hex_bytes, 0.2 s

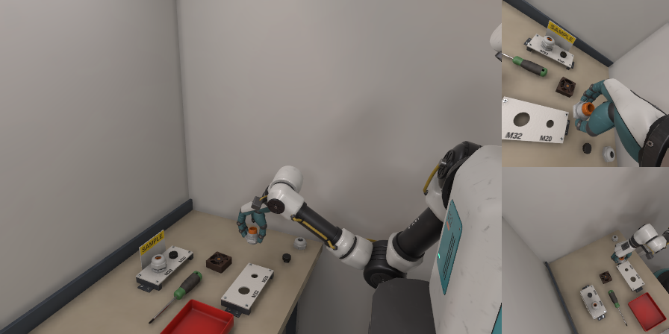R 9 560 873, 0 100 0, -76 0 65, 37, tips 15 21 124, 23 73 125, 7 73 125, -10 43 55, -22 42 51. Base. Camera 693, 0 37 93, 100 -1 0

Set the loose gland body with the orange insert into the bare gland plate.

800800800800800800C51800800800800800800800800800800800800800800800757A19800
